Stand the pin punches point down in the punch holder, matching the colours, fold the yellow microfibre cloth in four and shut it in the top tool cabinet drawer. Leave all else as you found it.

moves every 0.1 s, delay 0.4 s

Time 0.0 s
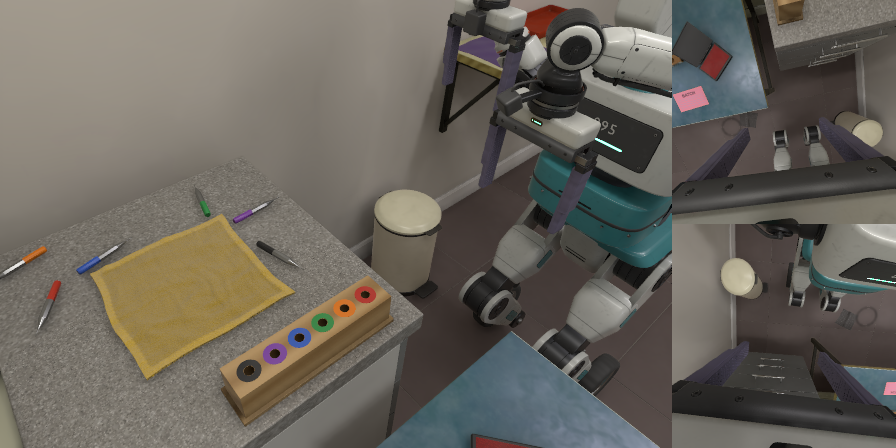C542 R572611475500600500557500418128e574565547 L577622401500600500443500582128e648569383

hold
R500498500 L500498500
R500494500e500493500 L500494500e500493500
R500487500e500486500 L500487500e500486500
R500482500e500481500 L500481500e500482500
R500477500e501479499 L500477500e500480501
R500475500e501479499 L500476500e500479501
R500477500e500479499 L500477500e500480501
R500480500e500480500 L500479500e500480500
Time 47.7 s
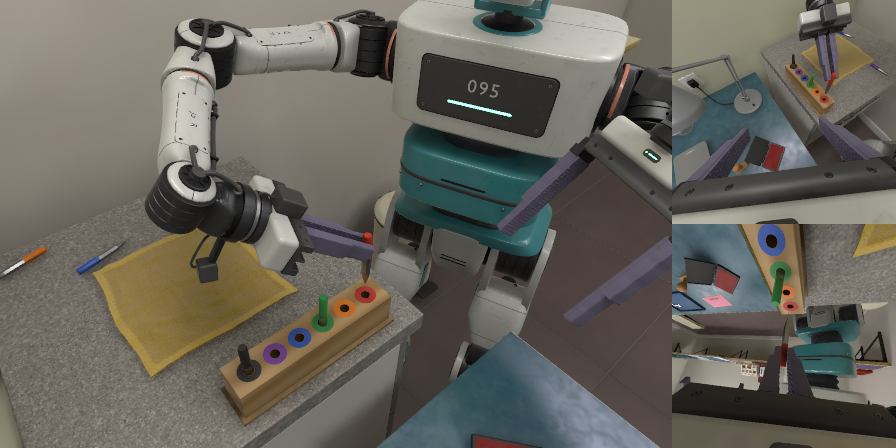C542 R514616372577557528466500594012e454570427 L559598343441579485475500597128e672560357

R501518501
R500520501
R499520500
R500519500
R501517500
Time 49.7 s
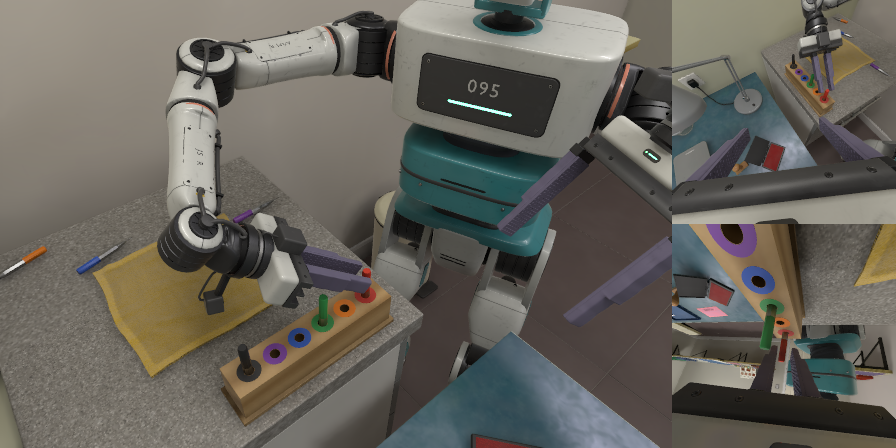C542 R511630372577558529465500594025e453575426 L559598343441579485475500597128e673560358

R462499537498494505500e487491530
R463503538498495504500e487496532
R463506539498495504500e488499533
R464507539498495504500e490500533
R465509539498495505500
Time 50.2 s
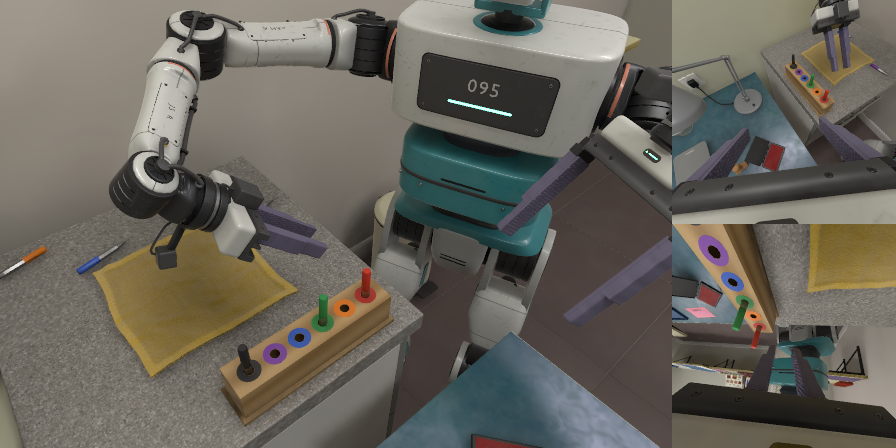C542 R493623384569565531457501590032e449570436 L559598343441579485475500597128e673560357

R465510539498495505500
R465512539498495504500
R466514539498494504500
R468517539498494505500
R472520537498494506500
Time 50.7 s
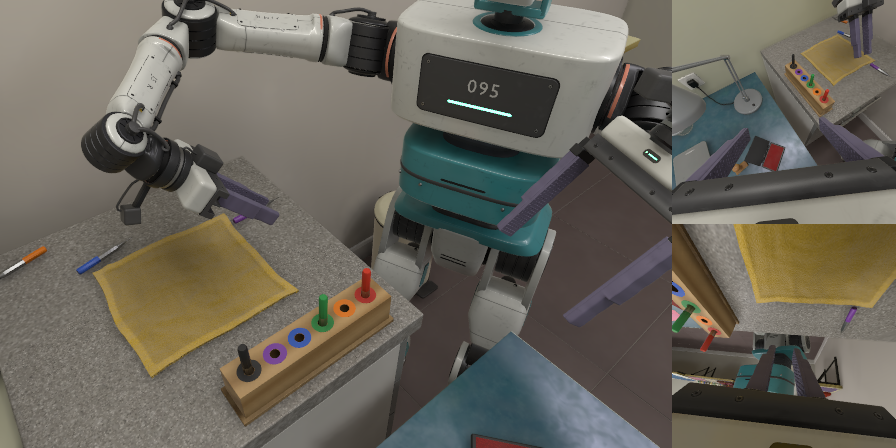C542 R473627406560572534449502586032e442569455 L559598344441579485475500597128e673560358

R476522533498494506500
R484519523498495505500e501503518
R491514513499496504500
R496507506
hold
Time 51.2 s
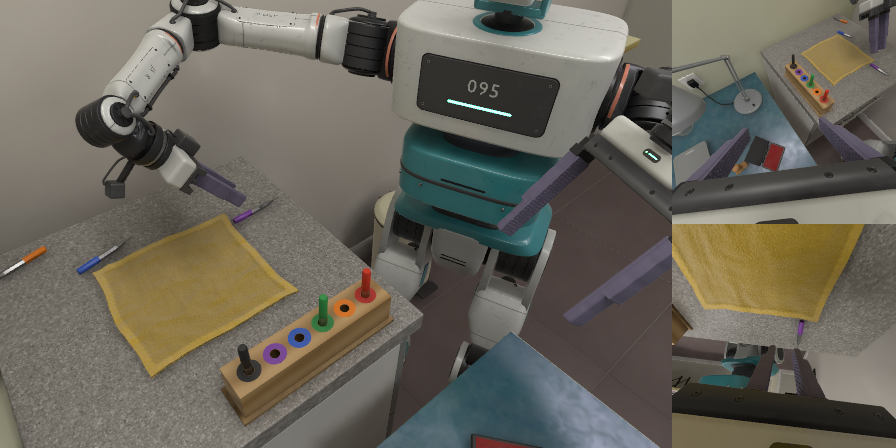C542 R454638429549580536440501580032e440575476 L559598344441579485475500597128e673560358

hold
R500500499
R500501499
R501506501499499500500
R503512502499498500500
R505520504500497500500
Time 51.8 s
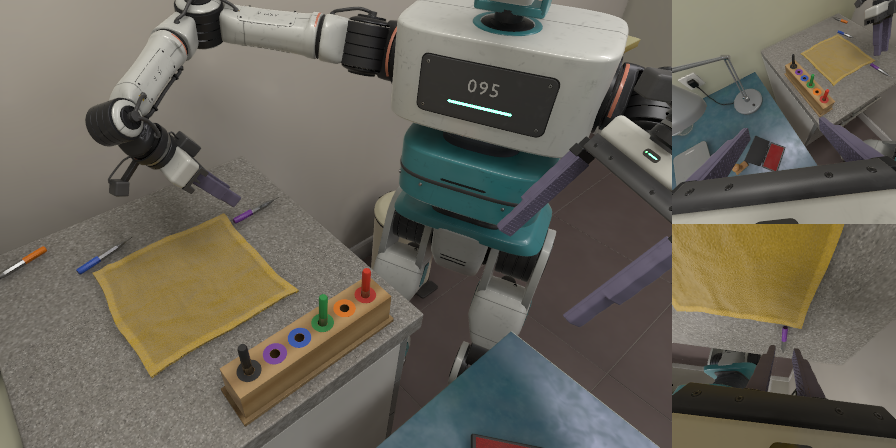C542 R452642432544582537437499578032e440575479 L559598344441579485475500597128e673560357

R506526505500496500500
R506525504499497500500
R505520503
R503513503
R501507502500500500500
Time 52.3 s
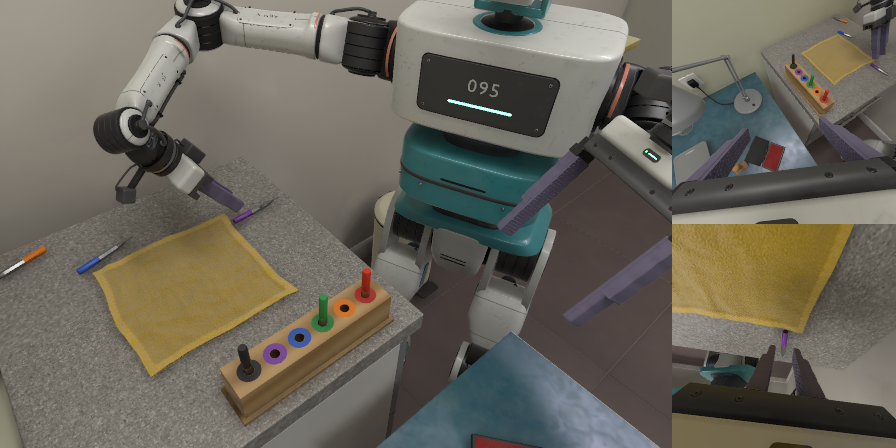C542 R453649433543582538434500575032e440577479 L559598344441579485475500597128e672560357

R501503500
hold
R500500500
R500500500500500500468
hold
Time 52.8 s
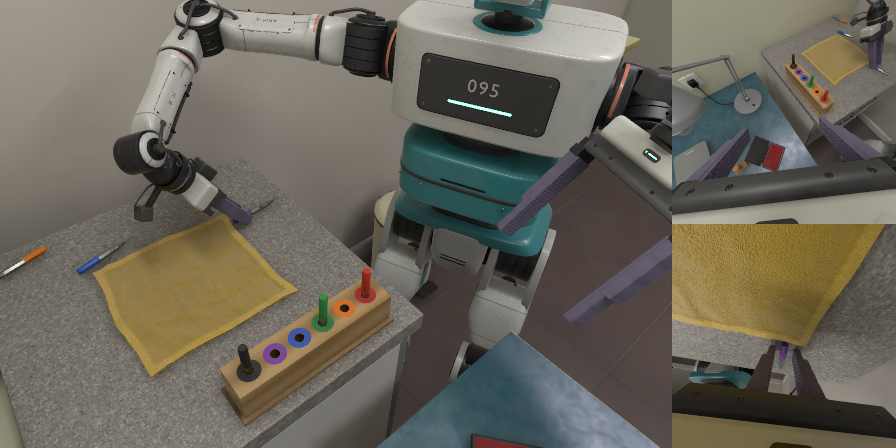C542 R455657435542582538433500574032e440579479 L559598344441579485475500597128e672560357

hold
hold
hold
hold
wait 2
R500492498
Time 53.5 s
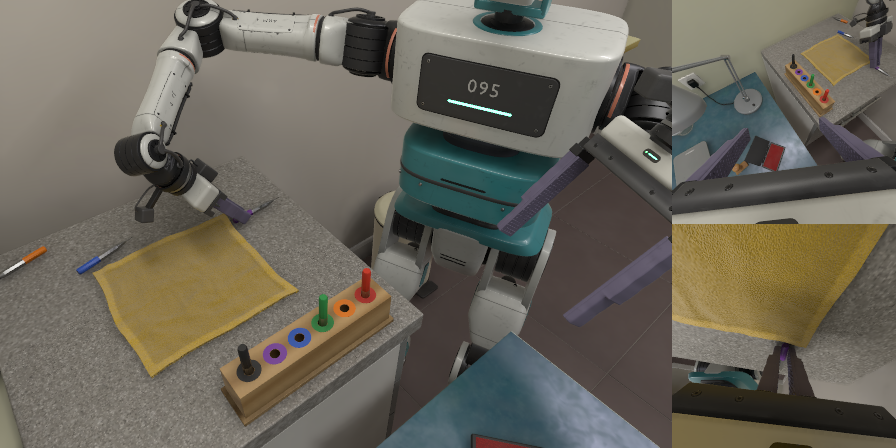C542 R455657435542582538433500574012e440579479 L559598344441579485475500597128e672560357

R502484494498500502500
R504475487495499505500
R505469481493499507500
R507470475490499509500
R508474470488499511500
R509477466487499512500e501487496
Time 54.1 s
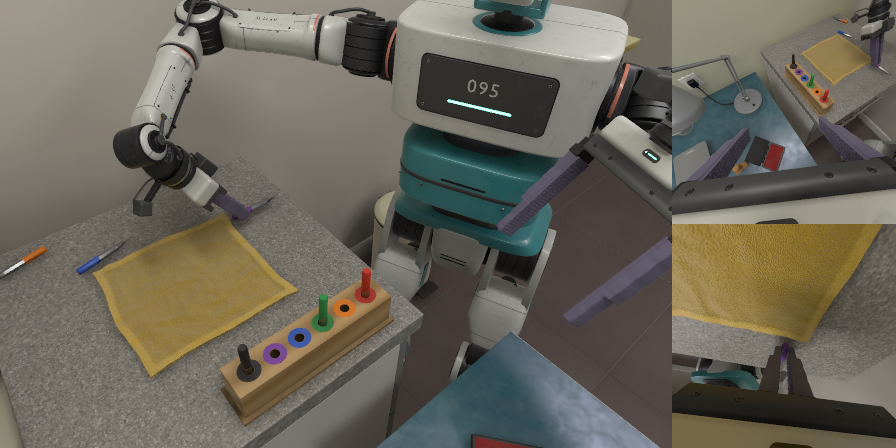C542 R456651432539585535432501573012e440577481 L559598344441579485475500597128e672560357

R510479464487499512500e501484492
R511480461487499513500
R512481459487499513500
R513482457487499512500
R513482456486498512500
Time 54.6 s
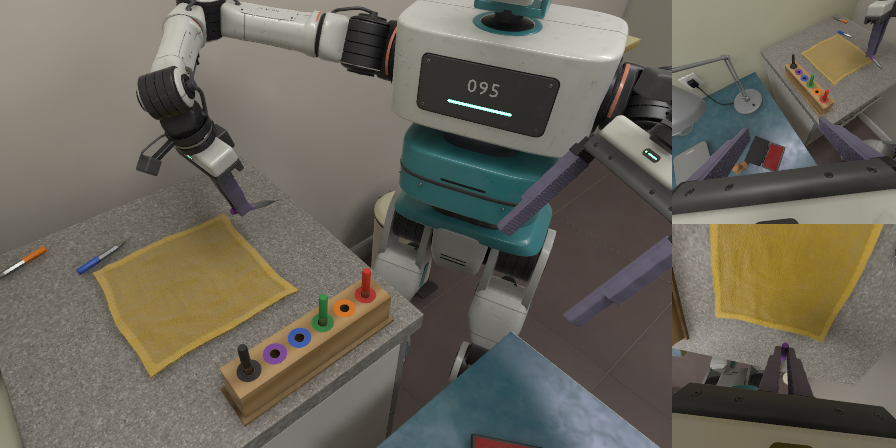C542 R461636415518597515430502572012e441571479 L559598344441579485475500597128e672560357

R513483455486498512500
R514485455487499512500
R514486455487499512500e509480471
R513487456486499513500
R512488458486499513500
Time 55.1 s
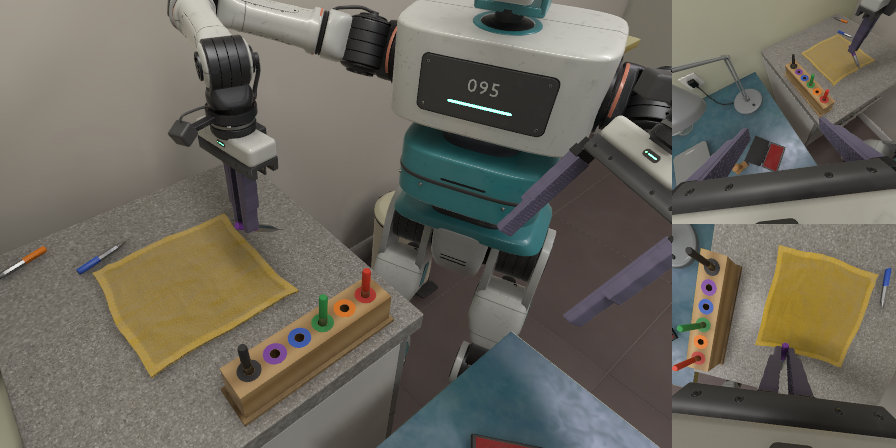C542 R468626391494599490428503569012e443562467 L559598344441579485475500597128e672560357

R512488459487498512500
R511490462487498512500
R510492465486499513500
R509494470486499513500
R508495473487498512500
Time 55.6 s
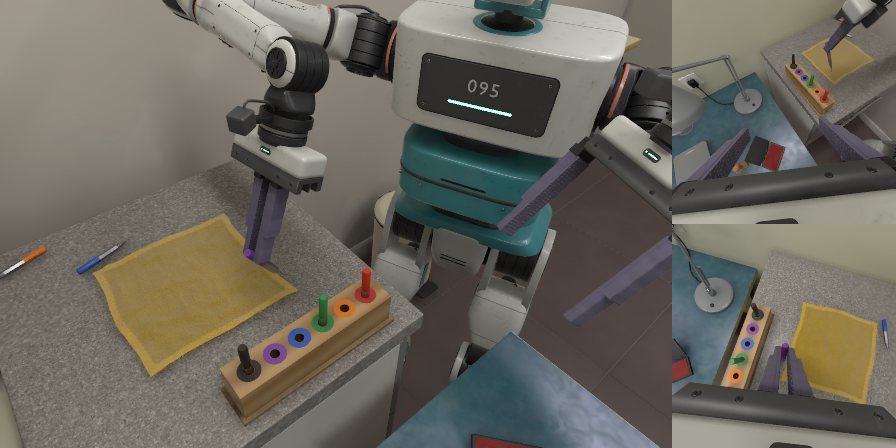C542 R476619366471589465426502567012e449552449 L559598344441579485475500597128e672560357

R506497477488498512500e514496478
R504499482488499511500e514497479
R503500488491499509500
R502501493494499505500
R500501497497500502500
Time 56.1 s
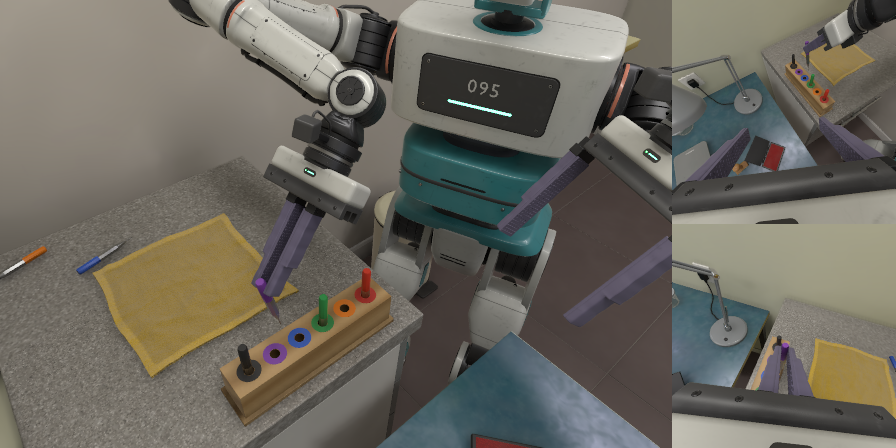C542 R481616350453568444424501565012e457549434 L559598344441579485475500597128e672560357

hold
R500499500
hold
hold
hold
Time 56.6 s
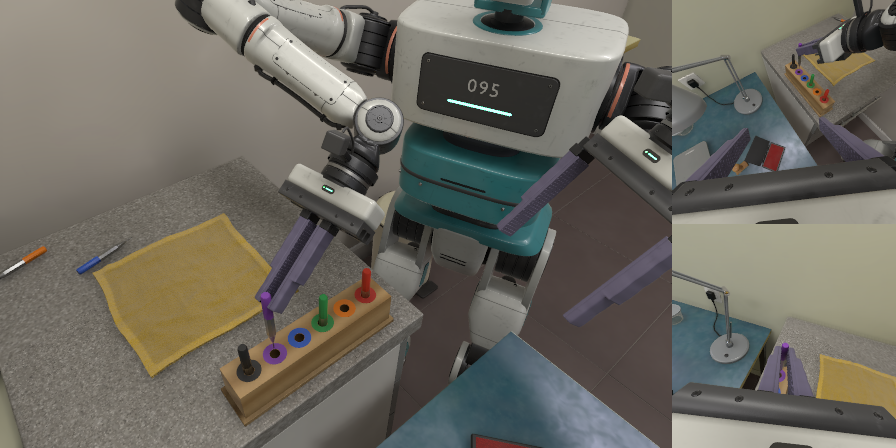C542 R481616346448557437423500564012e460550429 L559598344441579485475500597128e673560357

R500502500
R500505500
R500510500500500501500
R500513500
R500516500
R500518500
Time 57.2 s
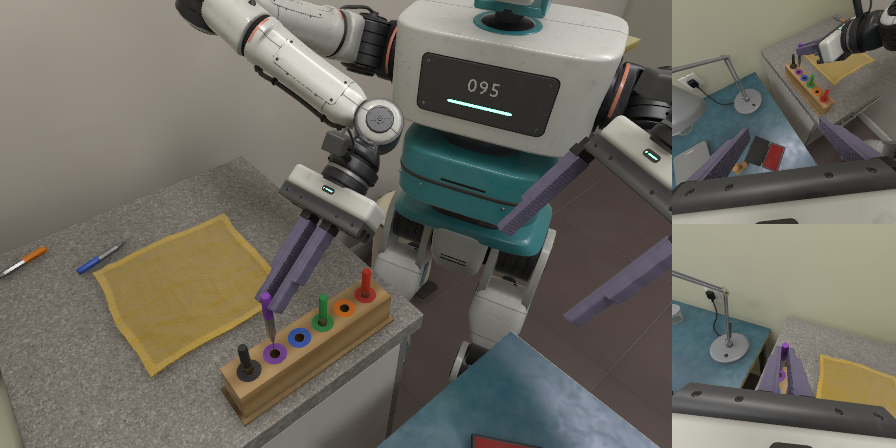C542 R481617346448557437423500564012e460550429 L559598344441579485475500597128e673560357

R500520500
R500519500e501508494
R500518500e502507494
R500516500e501508494
R500511500
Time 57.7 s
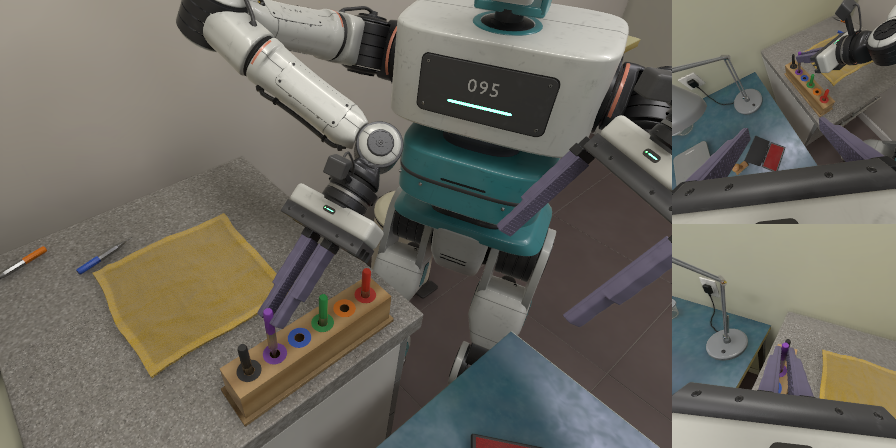C542 R481627346447557437423500564012e460556425 L559598343441579485475500597128e673560357

R500506501500500500513
hold
R500501500
hold
hold
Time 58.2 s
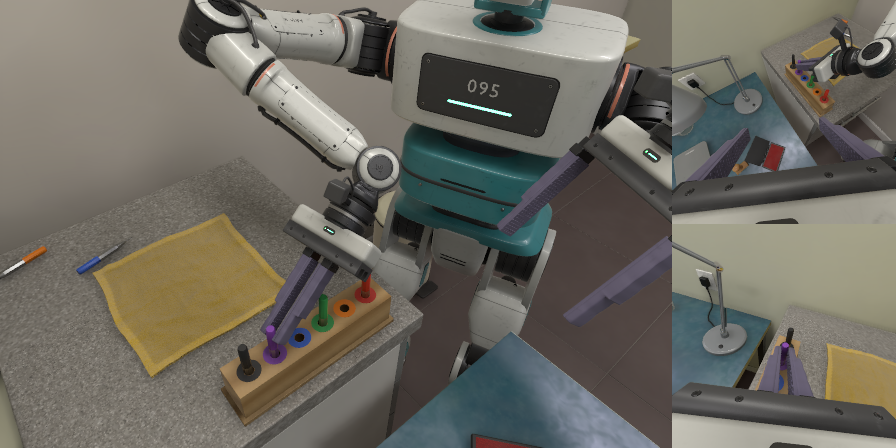C542 R481634346447557437423500564012e461559423 L559598343441579485475500597128e672560357

hold
R502495502
R503490505
R502483510502500498500
R498479515505500496500
R486482520508500494500
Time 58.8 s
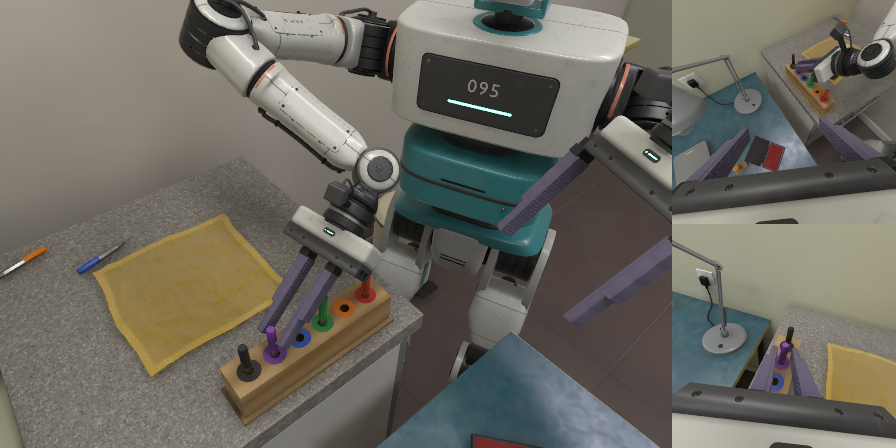C542 R481634346447557437423500564025e461559423 L559598344441579485475500597128e672560357

R475488523510500492500e478489546
R466494525510499491500e478496552
R460498525510499492500
R457501524509500492500
R457503524509500493500
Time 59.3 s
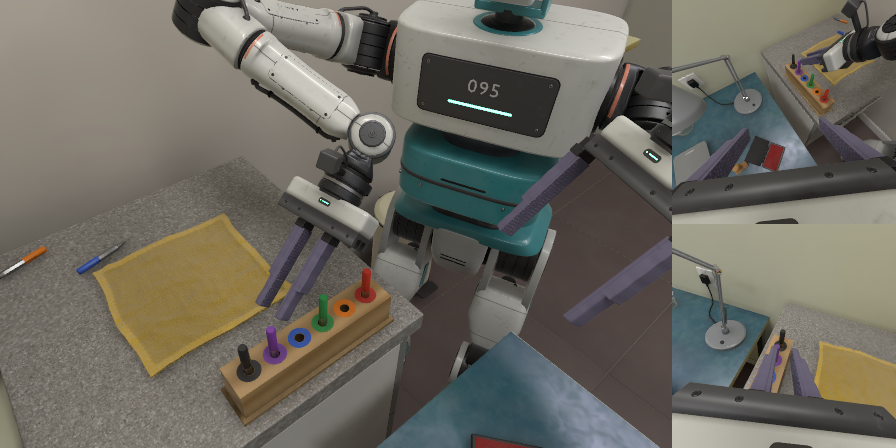C542 R480625353451564441423499564025e456554432 L559598343441579485475500597128e673560358

R456504523508500494500
R456505523508500495500e494512534
R456505523508500495500e496511529
R456505522507500495500e497512524
R455507522507500495500e498511519
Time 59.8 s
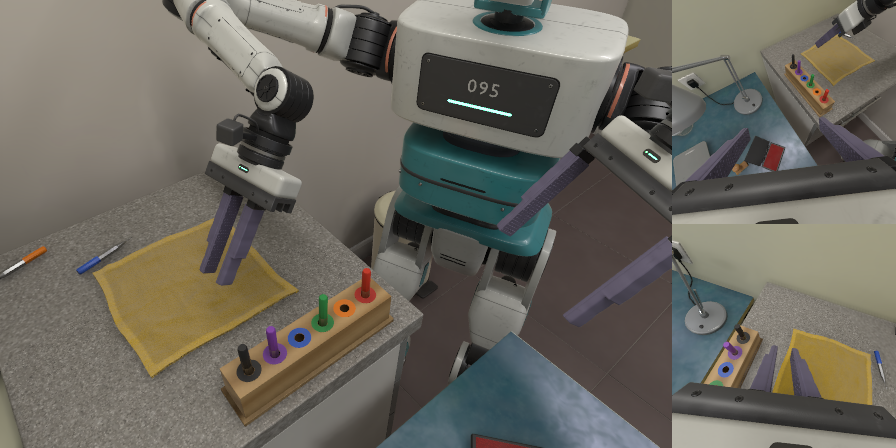C542 R455625367464582455422500563025e444559465 L559598344441579485476500597128e673560358

R455508522507500495500e499509513
R456508522508499494500
R457509522508499494500
R457510522508500495500
R456511522508500495500
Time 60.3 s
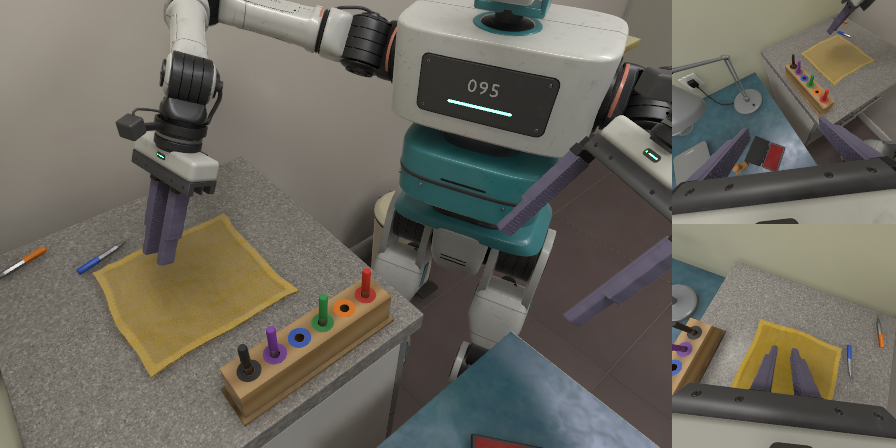C542 R433628379472590466422500563025e442564476 L559598344441579485475500597128e673560358

R457513521509500494500
R459515521510500493500
R463516519510500492500
R468517516510500493500
R478515511508499495500
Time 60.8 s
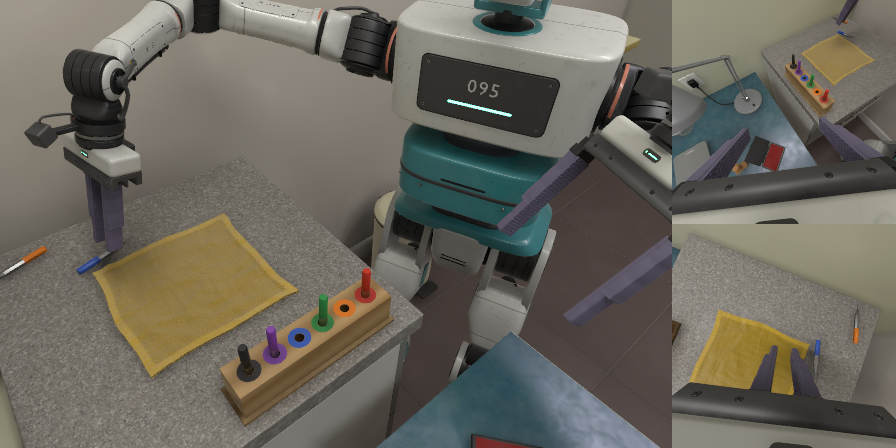C542 R406634392486597481422500562025e441568474 L559598344441579485475500597128e673560358

R487511507506499496500
R493505504
hold
R499500500
hold
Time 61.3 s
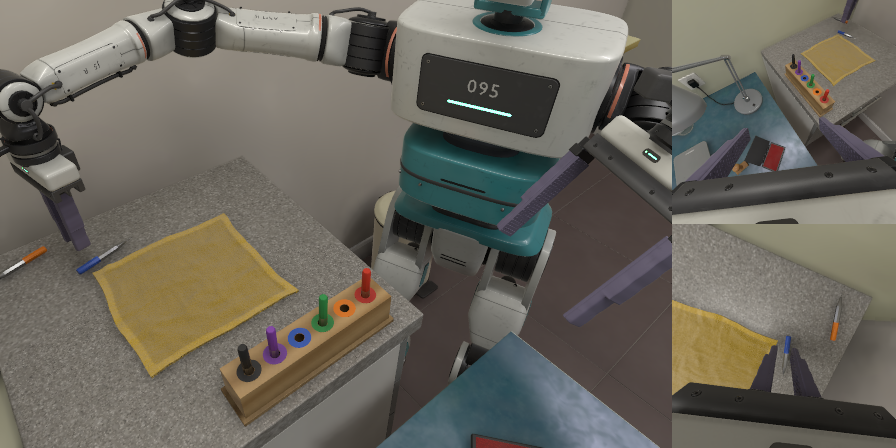C542 R390642400500600498421501561025e442572454 L559598343441579485475500597128e672560357

hold
R500505500
R500511500
R500520500
R500527500
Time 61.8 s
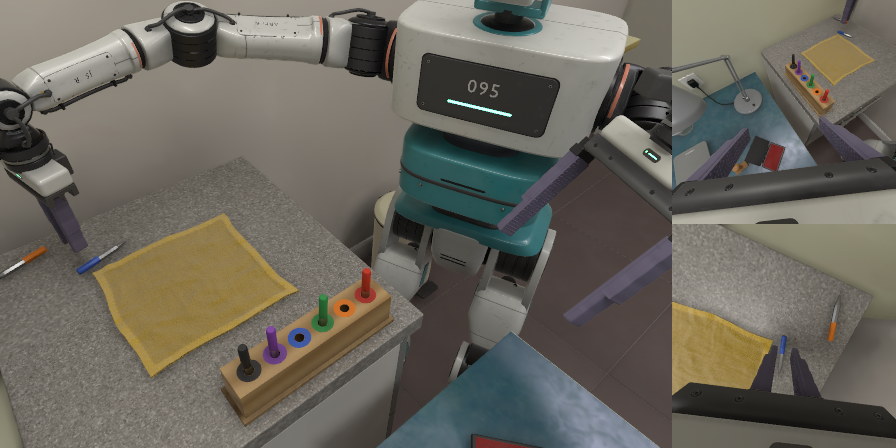C542 R388643401500600500421500561025e442572453 L559598343441579485475500597128e672560357

R500526500
R500521500
R500514500500499501500e499503498
R500508500e499499497
R501503500500500500500e500499499
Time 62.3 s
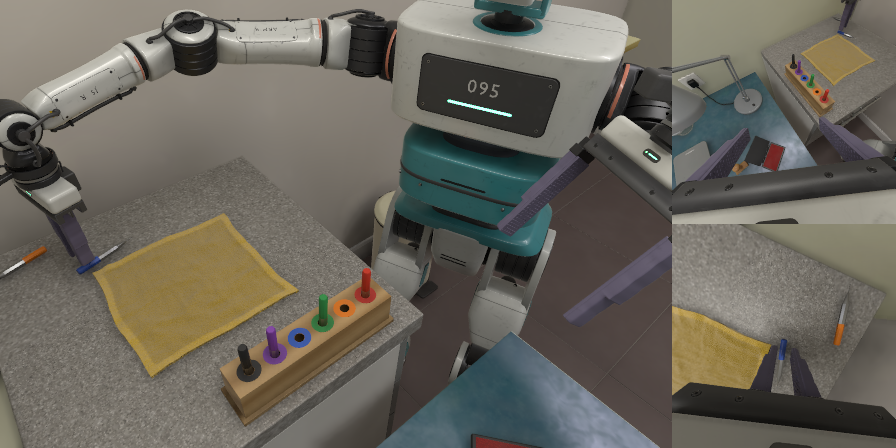C542 R388654401500600500421500561025e442577453 L559598344441579485475500597128e672560357

R500501500
hold
R500500500500500500475
hold
hold
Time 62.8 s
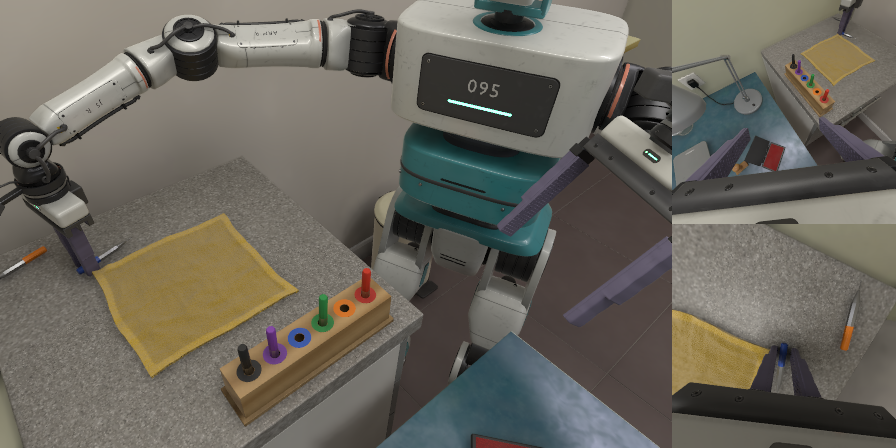C542 R388659401500600500421500561025e442578452 L559598344441579485475500597128e673560358

hold
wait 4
R502493499
R506485497498499500500
R512477494495497500500
R517472491492494499500
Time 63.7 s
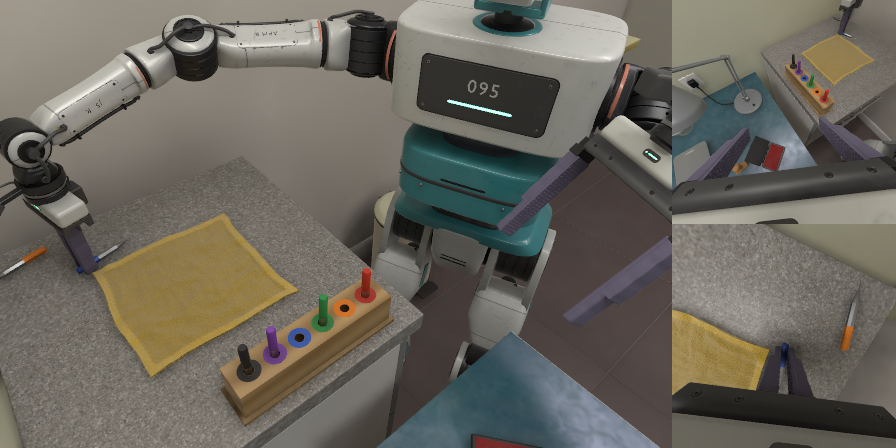C542 R388659401500600500421500561012e442578452 L559598344441579485475500597128e672560357

R521473488489492498500
R523477486486490498500
R525480485485490498500
R527482484486490497500
R529483483486490497500
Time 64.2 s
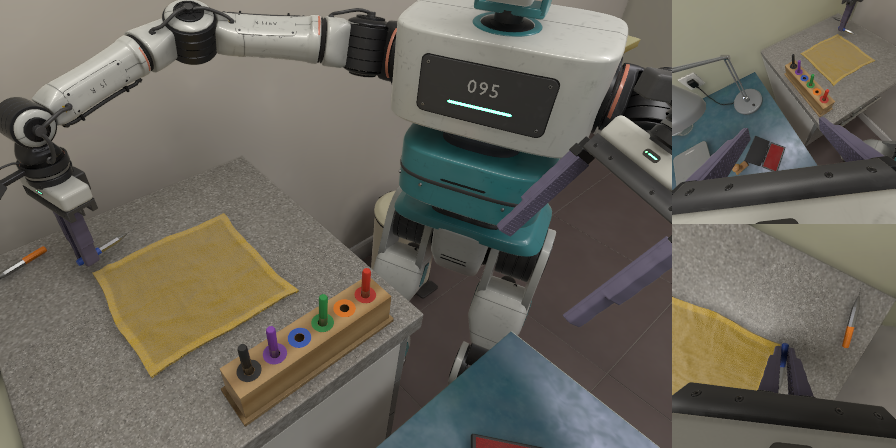C542 R395648398500600491417505555012e440572464 L559598344441579485475500597128e672560357

R530484482485490498500
R533484482485489498500
R534484482486489498500
R536485481486490498500
R537486481485490498500
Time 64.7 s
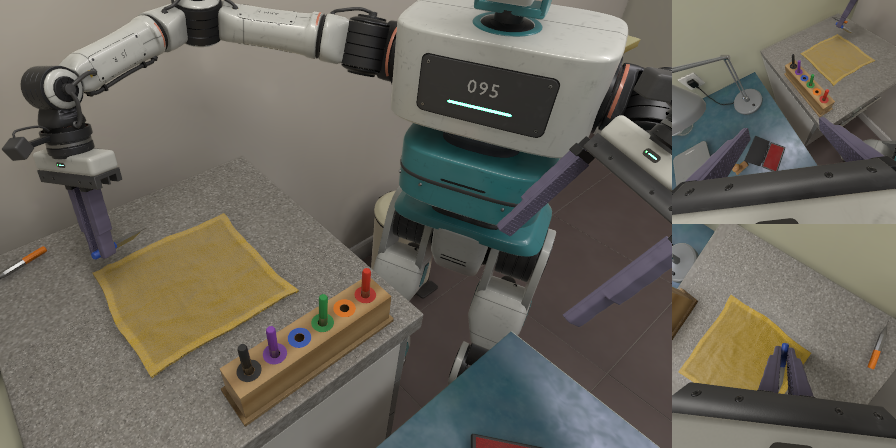C542 R410638389508593465408521534012e441574480 L559598343441579485475500597128e672560357

R537486481485490498500
R537486481486490498500
R538487481486490498500e501502504
R539488480485490498500e501500503
R538488481485489498500
